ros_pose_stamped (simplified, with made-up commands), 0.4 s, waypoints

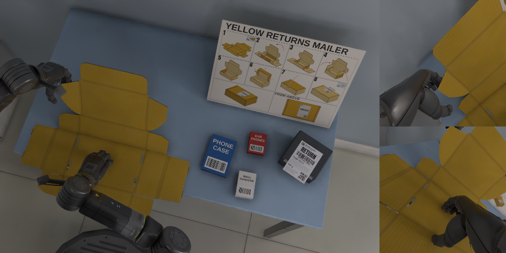R 393 21 798, -3 0 -100, 100 0 -3, 69, tips 15 6 124, 21 91 125, 4 89 124, -12 91 122, -27 91 108. L 580 161 944, -20 3 -98, -97 14 20, 52, tips 15 -13 124, 21 -81 126, 4 -80 126, -12 -81 122, -27 -83 110. Base. Camera 189 -330 2082, 31 7 -95, 24 -97 1
right_pose: {position: {x: 0.3926, y: 0.0211, z: 0.7978}, orientation: {x: -0.707, y: -0.707, z: 0.010, w: 0.009}}
right_gripper: {position: 0.0689}
right_thumb: {thumb_x: 0.0153, thumb_y: 0.0059, thumb_z: 0.1242}
right_index: {index_x: 0.0208, index_y: 0.0906, index_z: 0.1248}
right_middle: {middle_x: 0.0035, middle_y: 0.0890, middle_z: 0.1244}
right_ring: {ring_x: -0.0124, ring_y: 0.0912, ring_z: 0.1216}
right_little: {little_x: -0.0272, little_y: 0.0913, little_z: 0.1084}
left_pose: {position: {x: 0.5804, y: 0.1613, z: 0.9436}, orientation: {x: 0.653, y: -0.751, z: -0.079, w: 0.065}}
left_gripper: {position: 0.0520}
left_thumb: {thumb_x: 0.0152, thumb_y: -0.0133, thumb_z: 0.1244}
left_index: {index_x: 0.0212, index_y: -0.0805, index_z: 0.1255}
left_middle: {middle_x: 0.0041, middle_y: -0.0801, middle_z: 0.1255}
left_ring: {ring_x: -0.0124, ring_y: -0.0810, ring_z: 0.1216}
left_little: {little_x: -0.0274, little_y: -0.0828, little_z: 0.1096}
base: {forward: 0.0000, left: 0.0000, turn_left: 0.000}

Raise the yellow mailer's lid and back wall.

right_pose: {position: {x: 0.3908, y: 0.0191, z: 0.7910}, orientation: {x: -0.705, y: -0.708, z: 0.021, w: 0.017}}
right_gripper: {position: 0.0737}
right_thumb: {thumb_x: 0.0147, thumb_y: 0.0028, thumb_z: 0.1248}
right_index: {index_x: 0.0210, index_y: 0.0907, index_z: 0.1245}
right_middle: {middle_x: 0.0047, middle_y: 0.0935, middle_z: 0.1264}
right_ring: {ring_x: -0.0125, ring_y: 0.0911, ring_z: 0.1217}
right_little: {little_x: -0.0273, little_y: 0.0929, little_z: 0.1075}
left_pose: {position: {x: 0.6269, y: 0.1581, z: 0.9010}, orientation: {x: 0.688, y: -0.718, z: -0.076, w: 0.072}}
left_gripper: {position: 0.0507}
left_thumb: {thumb_x: 0.0152, thumb_y: -0.0134, thumb_z: 0.1244}
left_index: {index_x: 0.0207, index_y: -0.0781, index_z: 0.1255}
left_ring: {ring_x: -0.0124, ring_y: -0.0813, ring_z: 0.1216}
base: {forward: -0.0001, left: 0.0000, turn_left: 0.000}
